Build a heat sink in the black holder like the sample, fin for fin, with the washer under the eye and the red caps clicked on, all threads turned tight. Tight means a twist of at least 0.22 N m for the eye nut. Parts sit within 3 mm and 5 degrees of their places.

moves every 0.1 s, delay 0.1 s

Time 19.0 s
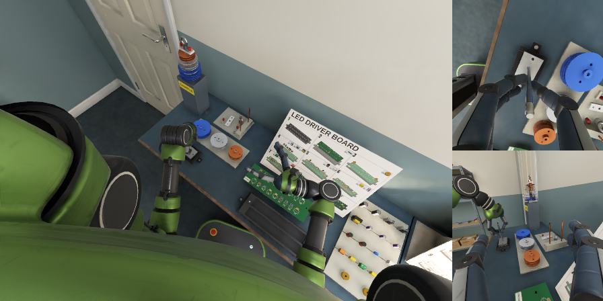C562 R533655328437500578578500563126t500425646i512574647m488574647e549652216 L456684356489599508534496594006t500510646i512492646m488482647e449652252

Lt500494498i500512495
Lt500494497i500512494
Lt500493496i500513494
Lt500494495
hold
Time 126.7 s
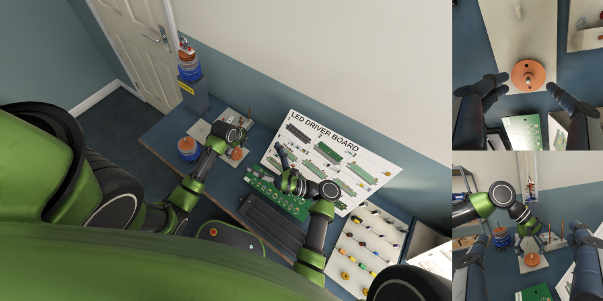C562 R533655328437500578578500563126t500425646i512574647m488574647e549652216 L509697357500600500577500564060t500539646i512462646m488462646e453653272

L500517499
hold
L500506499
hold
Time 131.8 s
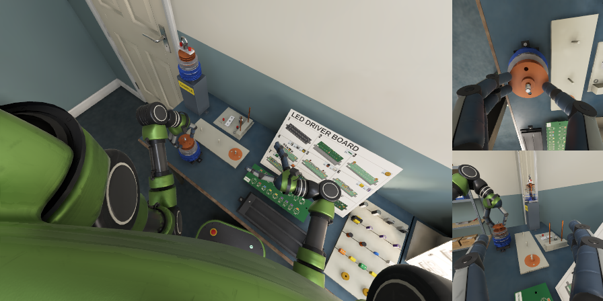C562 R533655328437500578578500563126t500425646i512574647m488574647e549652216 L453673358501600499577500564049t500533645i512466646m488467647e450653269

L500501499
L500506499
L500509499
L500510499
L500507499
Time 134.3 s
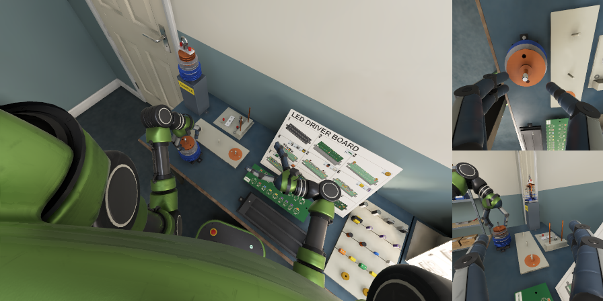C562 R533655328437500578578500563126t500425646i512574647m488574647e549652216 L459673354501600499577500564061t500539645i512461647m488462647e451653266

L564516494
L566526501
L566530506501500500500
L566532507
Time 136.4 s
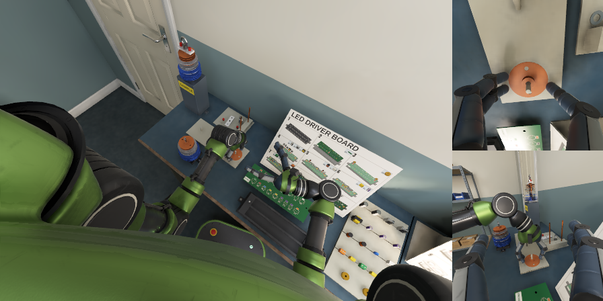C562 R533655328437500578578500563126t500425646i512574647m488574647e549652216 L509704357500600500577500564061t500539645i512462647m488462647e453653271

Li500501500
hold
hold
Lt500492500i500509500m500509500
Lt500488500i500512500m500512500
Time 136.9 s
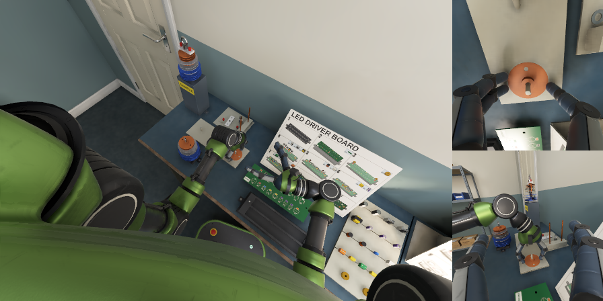C562 R533655328437500578578500563126t500425646i512574647m488574647e549652216 L509704358500600500577500564061t500539645i512461647m488461646e453653272

Li500512500m500512500
Lt500498500i500502500m500502500
Lt500495498i500504499m500504499
Lt500491498i500506499m500506499
Lt500491498
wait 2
L499487499
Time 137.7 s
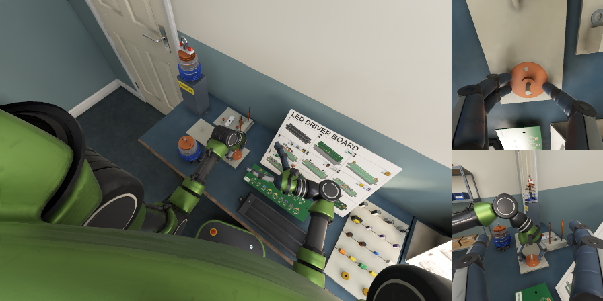C562 R533655328437500578578500563126t500425646i512574647m488574647e549652217 L509704358500600500577500564049t500533645i512466647m488467647e453653272

L499472499
L499454499
L497444499
L485443499
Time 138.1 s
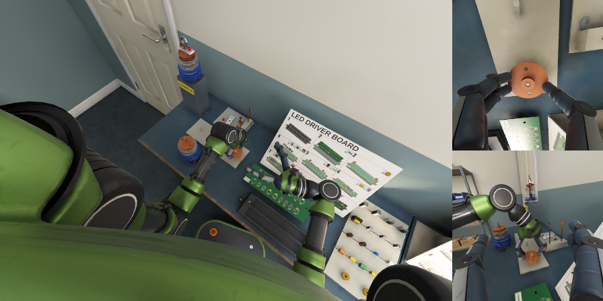C562 R533655328437500578578500563126t500425646i512574647m488574647e549652216 L509696357500600500577500564049t500533645i512466647m488467647e453653271

L469446499
L452455499
L439462499
L431468500
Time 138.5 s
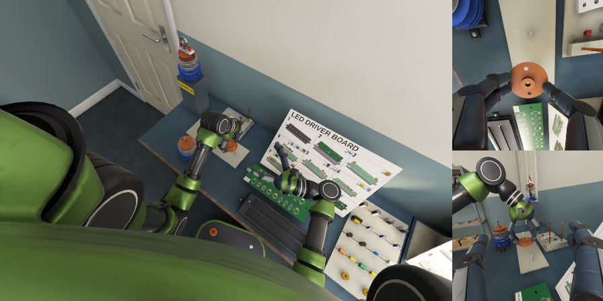C562 R533655328437500578578500563126t500425646i512574647m488574647e549652216 L500680357500600500577500564049t500533645i512466647m488467647e453653272

L428470500
L427471499
L427471499
L428472499
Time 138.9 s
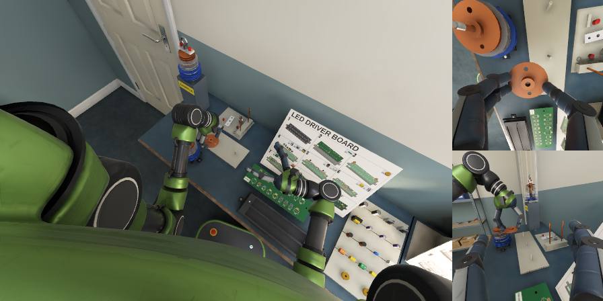C562 R533655328437500578578500563126t500425646i512574647m488574647e549652216 L479671357501600500577499564049t500533645i512466647m488467647e451653270

L430475500
L441485500
L455497499
L473503499
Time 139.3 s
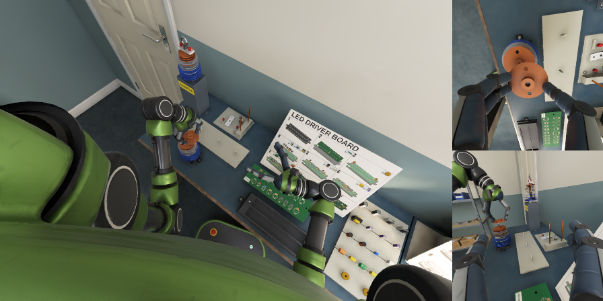C562 R533655328437500578578500563126t500425646i512574647m488574647e549652216 L459664357501600500577499564049t500533645i512466647m488467647e450653272

L486503499
hold
hold
hold
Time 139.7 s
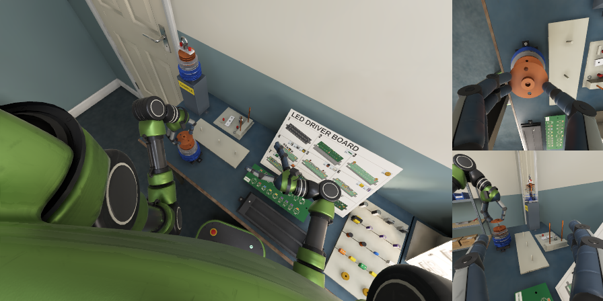C562 R533655328437500578578500563126t500425646i512574647m488574647e549652216 L454665357500600500577500564049t500533645i512466647m488467647e450653272

hold
L500501500500500501500
L501503501501500501500
L501506501
L500509500
L500516499
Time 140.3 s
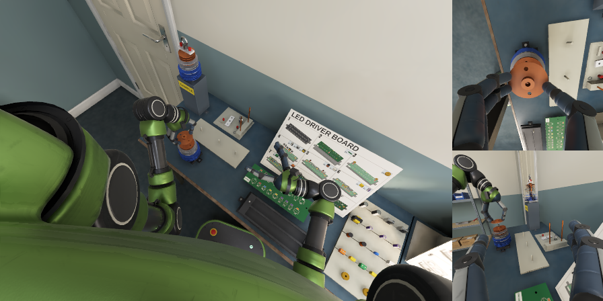C562 R533655328437500578578500563126t500425646i512574647m488574647e549652216 L454666358499600500577500564049t500533645i512466647m488467647e450653272

L500521498
L500518498
hold
L500504499
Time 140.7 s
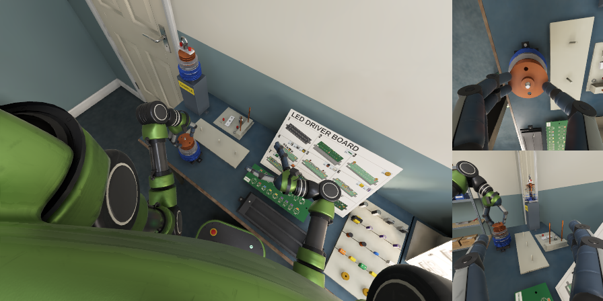C562 R533655328437500578578500563126t500425646i512574647m488574647e549652216 L454672358499600500577500564049t500533645i512466647m488467647e450653269

hold
hold
L500500499
hold
L500502499
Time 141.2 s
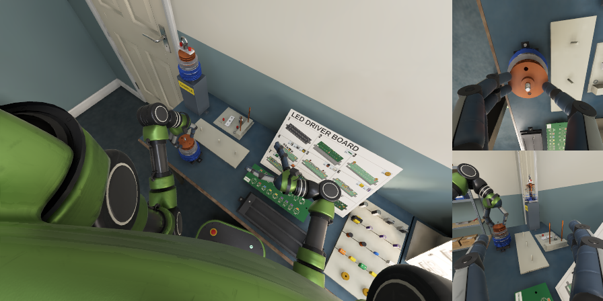C562 R533655328437500578578500563126t500425646i512574647m488574647e549652216 L454673358499600501577500564049t500533645i512466647m488467647e451653268

L500503499
L500503499
L500502499
hold
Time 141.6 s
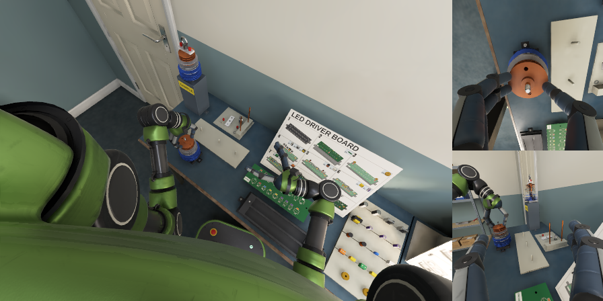C562 R533655328437500578578500563126t500425646i512574647m488574647e549652216 L454674358499600501577500564049t500533645i512466647m488467647e451653268

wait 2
Lt500496499i500504499m500504499
Lt500502500i500499499m500499499
Lt500507501i500495500m500495500
Lt500508500m500494500
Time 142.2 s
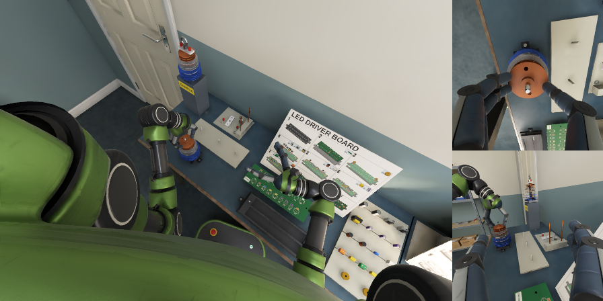C562 R533655328437500578578500563126t500425646i512574647m488574647e549652216 L454674358499600501577500564050t500533645i512466647m488467647e451653268

Lt500507500
hold
Lt500501500m500499500
Lt500499500
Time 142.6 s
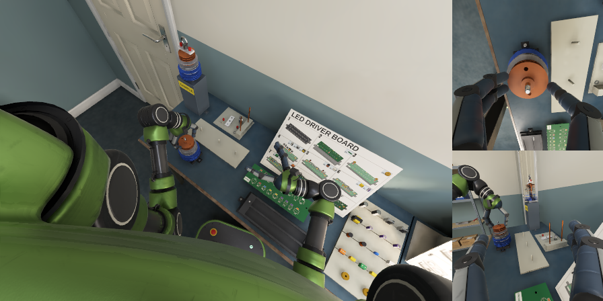C562 R533655328437500578578500563126t500425646i512574647m488574647e549652216 L454674358499600501577500564062t500540645i512461647m488461647e451653268

Lt500499500
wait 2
L500485499t500492500i500508500m500508500
L501471501501501500500t500488500i500512500m500512500
L506461507505504499500t500488500i500512500m500512500
L512461516511509498500t500488500i500513500m500512500
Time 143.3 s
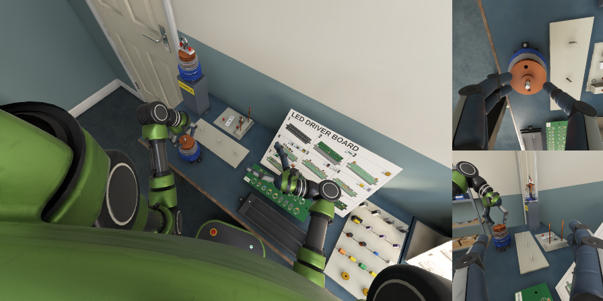C562 R533655328437500578578500563126t500425646i512574647m488574647e549652216 L454670358499600501577500564046t500532645i512469647m488469647e450653269

L521469525519515497500t500494500i500504500m500505500
L529479531525521497500t500496499i500504499m500503499
L534486528526526498500t500497500i500504500m500503500
L537490521525530499500t500496500i500505500m500505500
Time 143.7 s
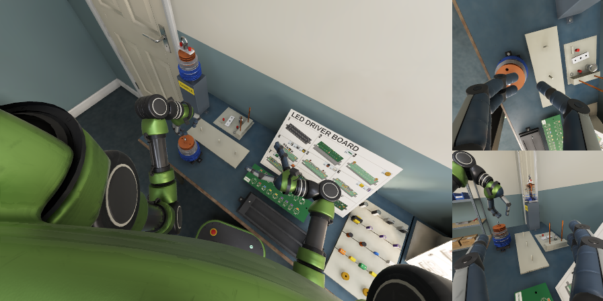C562 R533655328437500578578500563126t500425646i512574647m488574647e549652216 L460661366503598520586487549029t500523645i512477647m488477646e450653273

L538492515525532499500t500496500
L539493512526532498500t500499500m500501500
L539494512529529497500t500496499i500504499m500503499
L540496514532526495500t500499500i500502500m500501500
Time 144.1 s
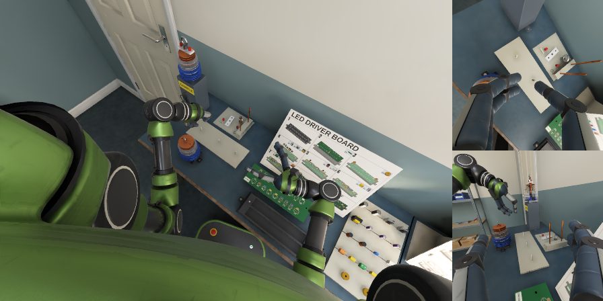C562 R533655328437500578578500563126t500425646i512574647m488574647e549652216 L472658372514590542597478514022t500520645i512482647m488480646e450653271

L541497516535522494500t500496499i500504499m500504499
L542498517537519493500t500501500i500499500m500500501
L543500518539515493500
L544501519540511493500t500502501
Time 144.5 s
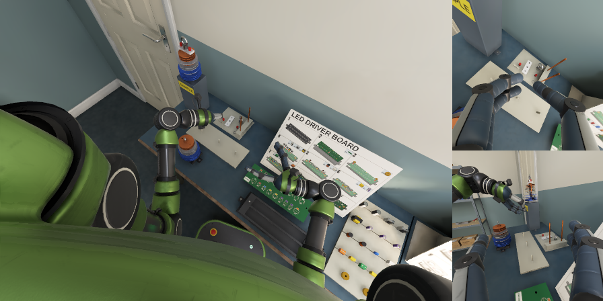C562 R533655328437500578578500563126t500425646i512574647m488574647e549652216 L485657378531569565595474482018t500518645i512484646m488482646e451653265

L545502521542507495500
L545503521542502496500
L541507519542497499500
L535513515540493502500
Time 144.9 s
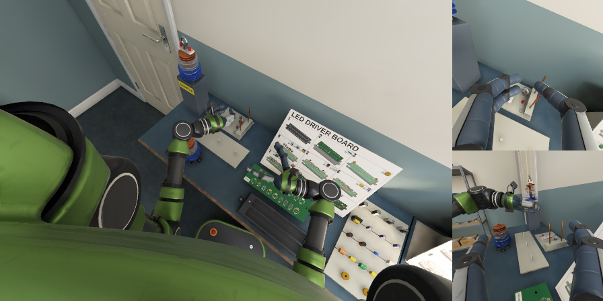C562 R533655328437500578578500563126t500425646i512574647m488574647e549652216 L499657386540534585592481464020t500519645i512482646m488482647e450653260

L524517508533491505500
L514519503525490506500
L506514499516493505500
hold
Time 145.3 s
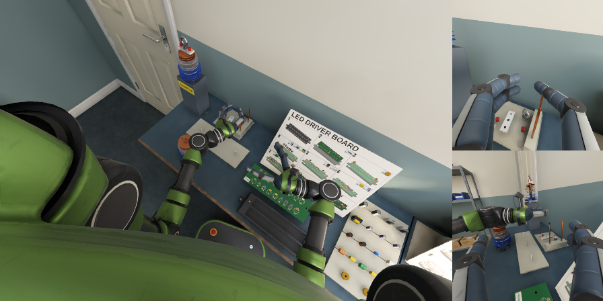C562 R533655328437500578578500563126t500425646i512574647m488574647e549652216 L507661389531504595595497469020t500519645i512482646m488482647e448653259

L500503499
hold
hold
hold
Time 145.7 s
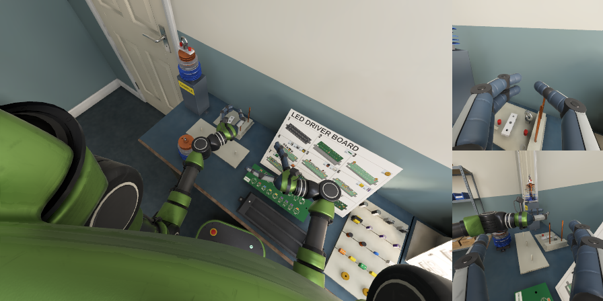C562 R533655328437500578578500563126t500425646i512574647m488574647e549652216 L507662389529500596596500471020t500519645i512482646m488482647e448653259

L512506496
L522514493
L525526492
L519535493
L511538495
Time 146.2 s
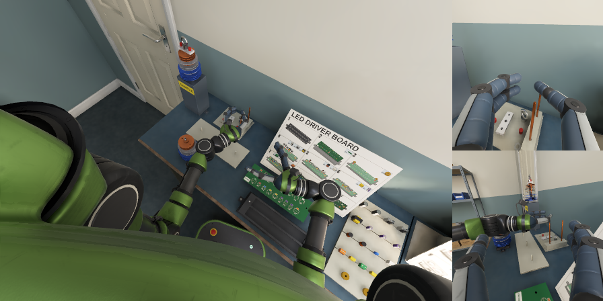C562 R533655328437500578578500563126t500425646i512574647m488574647e549652216 L512665388529500596596500471020t500519645i512482646m488482647e448653260

L505534497
L502523498
hold
hold
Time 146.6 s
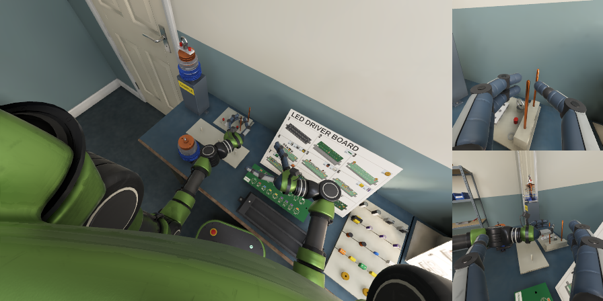C562 R533655328437500578578500563126t500425646i512574647m488574647e549652216 L514676387529500596596500471020t500519645i512482646m488482647e449653262

hold
L499500499
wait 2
L500500500
L501499501
L501499501
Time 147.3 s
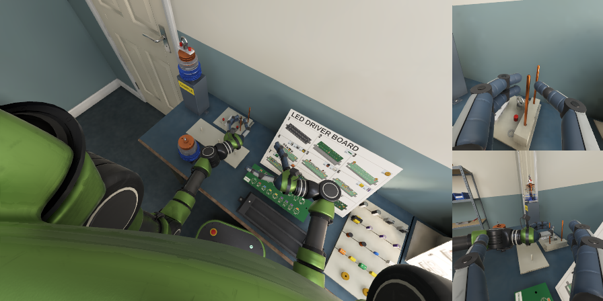C562 R533655328437500578578500563126t500425646i512574647m488574647e549652216 L514678387529500596596500471020t500519645i512482646m488482647e449653263

hold
hold
hold
Lt500495500i500505500m500506500
hold
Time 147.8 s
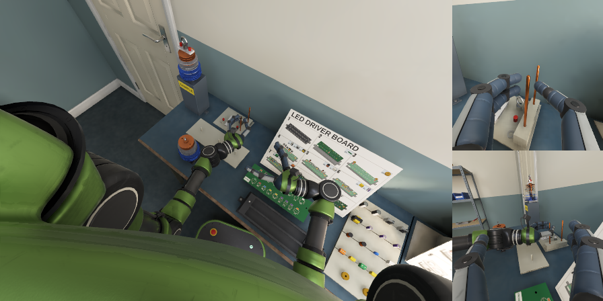C562 R533655328437500578578500563126t500425646i512574647m488574647e549652216 L515678387529500596596500471020t500519645i512483646m488482647e449653263

Lt500495500m500506499
Lt500495500i500505500m500506499
Lt500495500i500505500m500506500
Lt500495500i500505500
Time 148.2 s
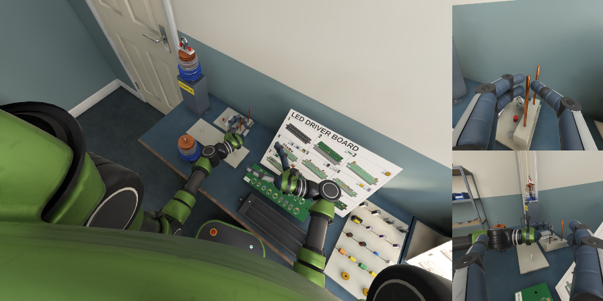C562 R533655328437500578578500563126t500425646i512574647m488574647e549652216 L515678387529500596596500471007t500513646i512488647m488489646e449653263

Lt500495500i500505500m500505500
Lt500498499i500501499m500502499
Lt500495497i500504498m500504498
Lt500493496i500505497m500505497
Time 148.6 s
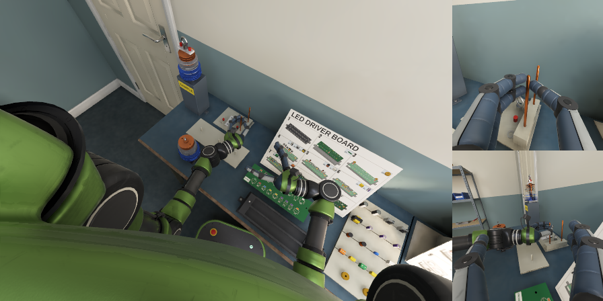C562 R533655328437500578578500563126t500425646i512574647m488574647e549652216 L515678387529500596596500471003t500511646i512490647m488491647e449653263

hold
Li500505498m500506498
Lt500494498
hold
hold
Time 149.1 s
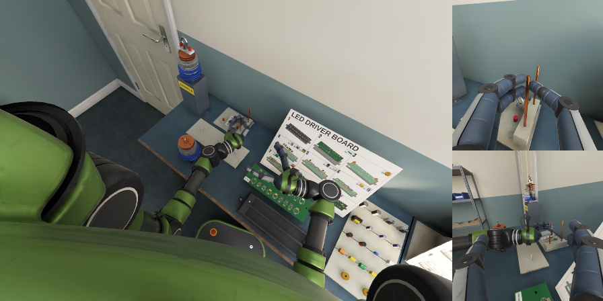C562 R533655328437500578578500563126t500425646i512574647m488574647e549652216 L515678387529500596596500471002t500510645i512491646m488492647e449653263

L500485499
L500470499
L500455499
L499446499
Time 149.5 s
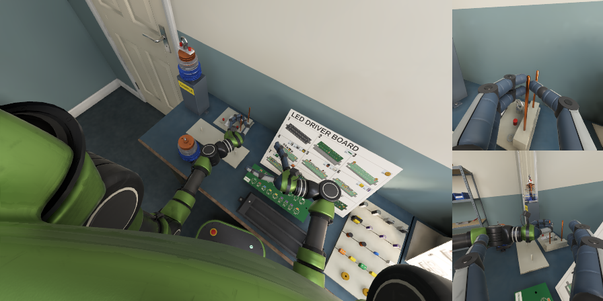C562 R533655328437500578578500563126t500425646i512574647m488574647e549652216 L515673387529500596596500471002t500510645i512491646m488492647e449653262

L498441499
L494441498
L481450493500501500500
L467462487500503500500
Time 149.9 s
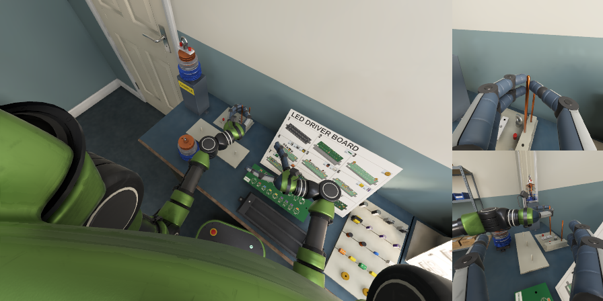C562 R533655328437500578578500563126t500425646i512574647m488574647e549652216 L514656387530500596596500470002t500510645i512491646m488492647e448653260

L454473482500504500500
L447480480501505500500
L445484479501505500500
L444487479501506500500
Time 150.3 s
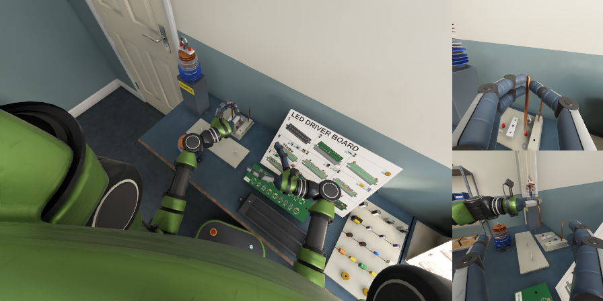C562 R533655328437500578578500563126t500425646i512574647m488574647e549652216 L501647382534500594594500466002t500510645i512491646m488492647e447652253

L444487479501506500500
L443487479501505500500
L443488478500505499500
L443487478500505499500
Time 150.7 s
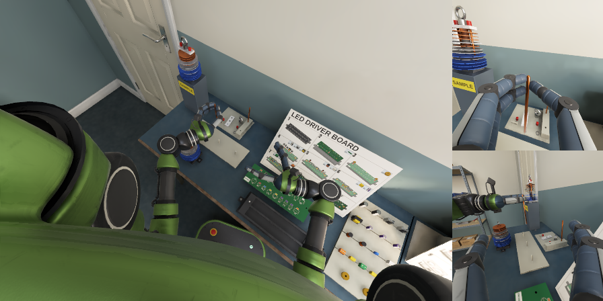C562 R533655328437500578578500563126t500425646i512574647m488574647e549652216 L484644376539500592592501461002t500510645i512491646m488492647e451651246

L443488478500505500500
L443487479501506500500
L443488479501506500500
L444488480501505500500
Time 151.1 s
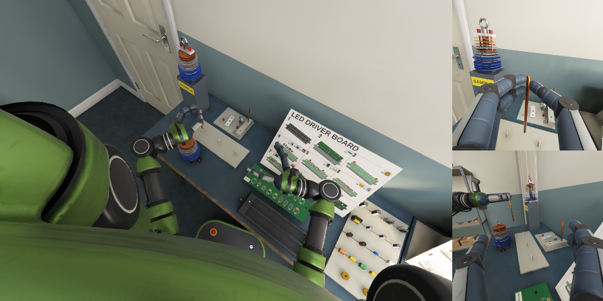C562 R533655328437500578578500563126t500425646i512574647m488574647e549652217 L467640369545500589589500455002t500510645i512491646m488492647e458651247

L450489482500505500500
L459491485
L473493489
L485496494
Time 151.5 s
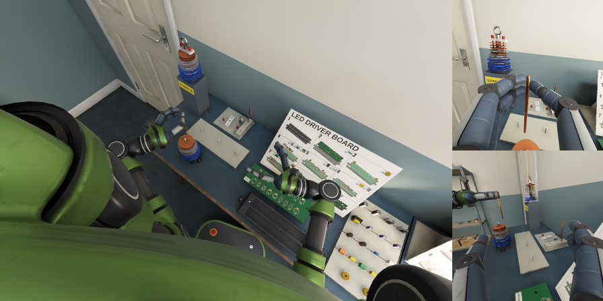C562 R533655328437500578578500563126t500425646i512574647m488574647e549652216 L453637364549500587587500451002t500510645i512491646m488492647e460652255

hold
hold
hold
hold
L496507495501501501500
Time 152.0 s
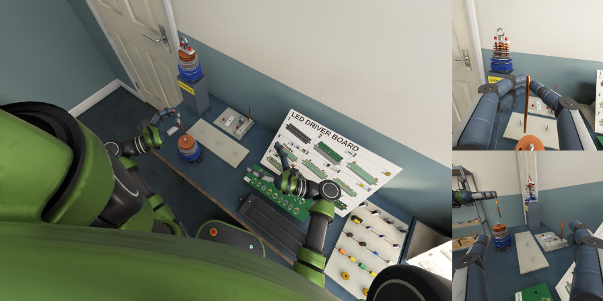C562 R533655328437500578578500563126t500425646i512574647m488574647e549652216 L450636363549500587587500451002t500510645i512491646m488492647e459652256

L494514492501501502500
L492519490501500503500
L494520491
L496517494500500502500
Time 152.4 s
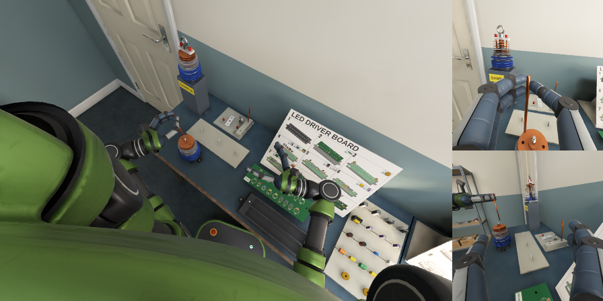C562 R533655328437500578578500563126t500425646i512574647m488574647e549652216 L448640361550501587587502450002t500510645i512491646m488492647e460652256

L498514496
L499510498
L500508499
L500506499
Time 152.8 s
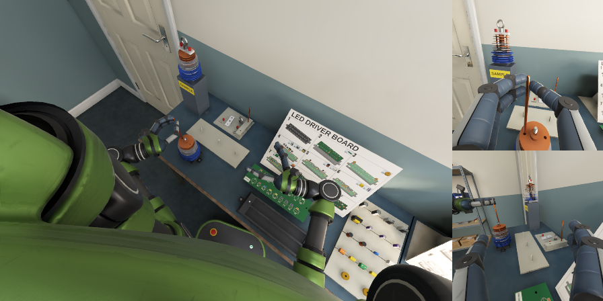C562 R533655328437500578578500563126t500425646i512574647m488574647e549652216 L448645360550501587587503450002t500510645i512491646m488492647e461652256

L500505499
hold
L500502499
hold
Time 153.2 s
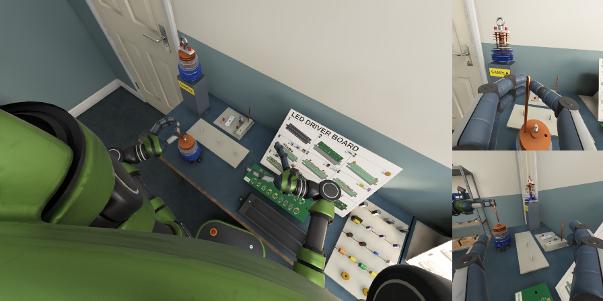C562 R533655328437500578578500563126t500425646i512574647m488574647e549652216 L448647360550501587587503450002t500510645i512491646m488492647e461652256

hold
hold
L500501499m500507497
L500504499
L500507499
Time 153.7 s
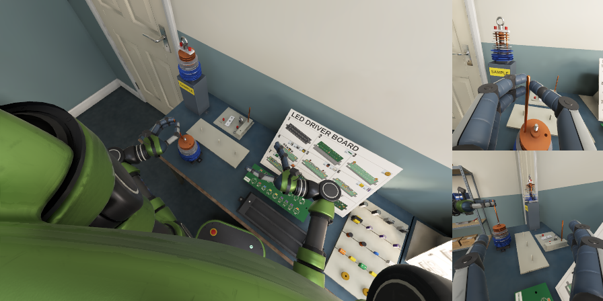C562 R533655328437500578578500563126t500425646i512574647m488574647e549652216 L448647360550501587587503450002t500510645i512491646m488492647e461652256

L500510499
L500513499
L500516499
L500518499
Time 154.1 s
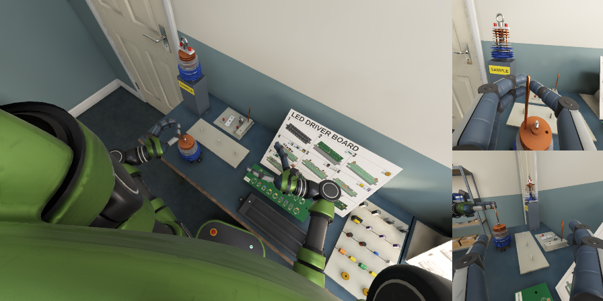C562 R533655328437500578578500563126t500425646i512574647m488574647e549652216 L448650360550501587587503450002t500510645i512491646m488492647e461652256

L500520499
L500520499
L500520499
L500520499
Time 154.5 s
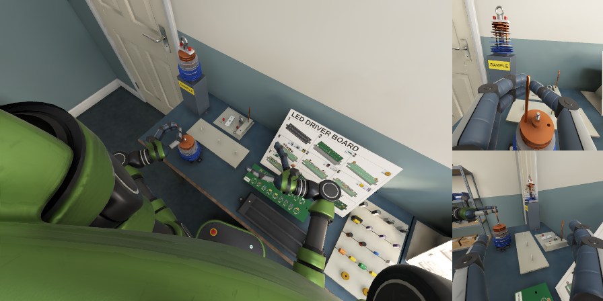C562 R533655328437500578578500563126t500425646i512574647m488574647e549652216 L448656360550501587587503450002t500510645i512491646m488492647e461652255

L500520499
L500520499
L500520499
L500519499
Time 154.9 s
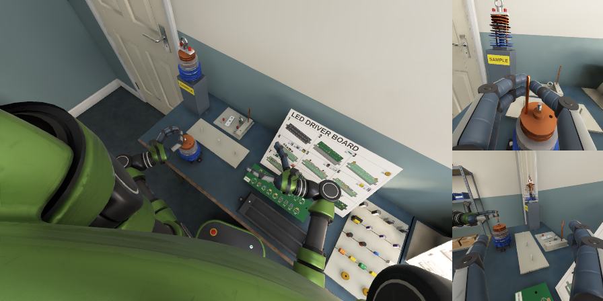C562 R533655328437500578578500563126t500425646i512574647m488574647e549652216 L448663360550501587587503450002t500510645i512491646m488492647e461652256

L500517499
L500512499
hold
hold
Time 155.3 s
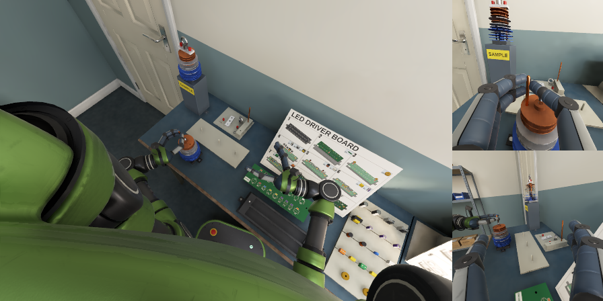C562 R533655328437500578578500563126t500425646i512574647m488574647e549652216 L448668360550501587587503450002t500510645i512491646m488492647e460652256

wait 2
Lt500495498i500503499m500505498
Lt500498499i500501499m500502499
Lt500501500i500499500m500499500
Lt500502500i500498500m500498500
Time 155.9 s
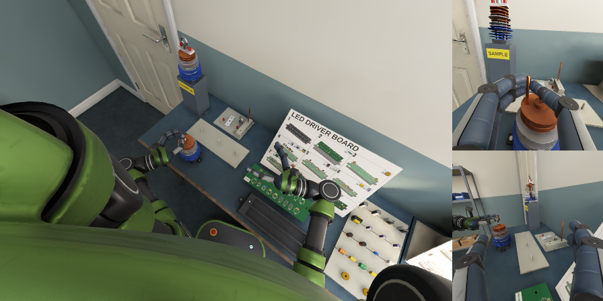C562 R533655328437500578578500563126t500425646i512574647m488574647e549652216 L448668360550501587587503450002t500510645i512491646m488492647e460652256

Lt500503500i500497500m500497500
Lt500504500i500496500m500496500
Lt500505500i500496500m500494500
Li500497500
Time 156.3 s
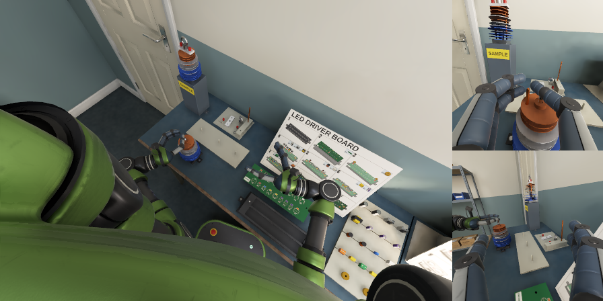C562 R533655328437500578578500563126t500425646i512574647m488574647e549652216 L448668360550501587587503450009t500514646i512488646m488489647e460652256

Lt500502500i500498500
hold
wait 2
L502485500t500502500i500498500m500498500
L506472503
